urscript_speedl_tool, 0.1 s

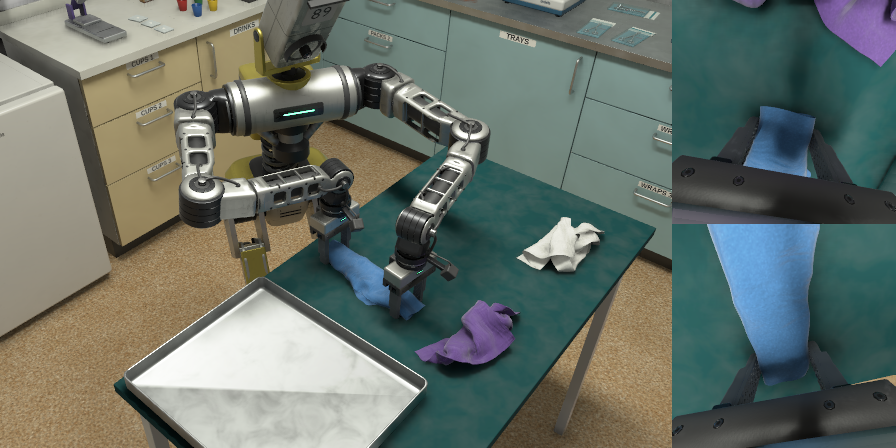R 5 989 1161, 0 100 0, -70 0 -72, 57. L 156 989 994, -1 100 0, -73 0 -69, 62. Base. Camera 1003, 0 62 79, 100 -1 0

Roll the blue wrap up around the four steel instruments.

speedl(in_tool([0.000, 0.000, 0.000, 0.00, 0.00, 0.00]), a=5) # right
rq_move(137) # right
speedl(in_tool([0.000, 0.000, 0.000, 0.00, 0.00, 0.00]), a=5) # left
rq_move(124) # left
set_base([0.000, 0.000, 0.00])
